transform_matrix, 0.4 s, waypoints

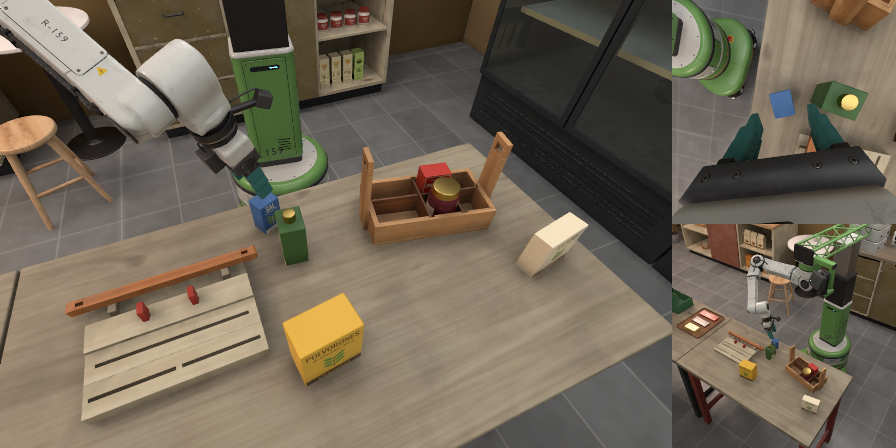R 594 -73 139, -14 24 -96, 85 52 0, 63. Base. Camera 1107 -31 571, -64 15 -75, 23 97 -1
matrix: -0.499 0.855 -0.144 0.594 0.819 0.519 0.243 -0.073 0.282 0.003 -0.959 0.139; gripper: 0.063
base: 0.000 0.000 0.000

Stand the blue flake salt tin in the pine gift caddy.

matrix: -0.545 0.824 -0.154 0.586 0.793 0.566 0.226 -0.068 0.273 0.001 -0.962 0.085
